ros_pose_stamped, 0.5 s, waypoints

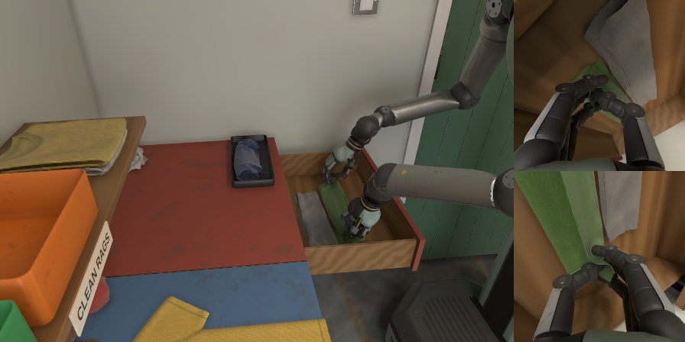R 495 -340 724, 46 -5 -89, 88 -9 46, 0, tips 0 -1 141, 23 -2 143, 0 14 149, -23 0 143. L 499 -63 724, 16 -36 -92, 75 -57 35, 0, tips 0 -1 141, 23 4 142, 0 -14 149, -23 4 143. Base. Camera 839 796 1511, -5 -84 -54, -100 8 -3
right_pose: {position: {x: 0.4951, y: -0.3399, z: 0.7244}, orientation: {x: 0.720, y: 0.652, z: 0.158, w: 0.178}}
right_gripper: {position: 0.0000}
right_thumb: {thumb_x: 0.0000, thumb_y: -0.0008, thumb_z: 0.1412}
right_index: {index_x: 0.0230, index_y: -0.0015, index_z: 0.1430}
right_middle: {middle_x: 0.0000, middle_y: 0.0138, middle_z: 0.1488}
right_ring: {ring_x: -0.0230, ring_y: -0.0004, ring_z: 0.1425}
left_pose: {position: {x: 0.4992, y: -0.0626, z: 0.7238}, orientation: {x: 0.886, y: 0.419, z: -0.006, w: 0.198}}
left_gripper: {position: 0.0000}
left_thumb: {thumb_x: 0.0000, thumb_y: -0.0013, thumb_z: 0.1406}
left_index: {index_x: 0.0230, index_y: 0.0040, index_z: 0.1419}
left_middle: {middle_x: 0.0000, middle_y: -0.0139, middle_z: 0.1494}
left_ring: {ring_x: -0.0230, ring_y: 0.0040, ring_z: 0.1427}
base: {forward: 0.0000, left: 0.0000, turn_left: 0.000}

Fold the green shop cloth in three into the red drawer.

right_pose: {position: {x: 0.4751, y: -0.3402, z: 0.7089}, orientation: {x: 0.726, y: 0.656, z: 0.137, w: 0.154}}
right_thumb: {thumb_x: 0.0000, thumb_y: 0.0092, thumb_z: 0.1355}
right_index: {index_x: 0.0230, index_y: -0.0016, index_z: 0.1426}
right_middle: {middle_x: 0.0000, middle_y: -0.0043, middle_z: 0.1415}
right_ring: {ring_x: -0.0230, ring_y: -0.0005, ring_z: 0.1426}
left_pose: {position: {x: 0.4791, y: -0.0628, z: 0.7118}, orientation: {x: 0.914, y: 0.369, z: 0.006, w: 0.169}}
left_thumb: {thumb_x: 0.0000, thumb_y: -0.0100, thumb_z: 0.1358}
left_index: {index_x: 0.0230, index_y: 0.0041, index_z: 0.1418}
left_middle: {middle_x: 0.0000, middle_y: 0.0044, middle_z: 0.1417}
left_ring: {ring_x: -0.0230, ring_y: 0.0033, ring_z: 0.1428}
base: {forward: -0.0001, left: -0.0001, turn_left: 0.000}
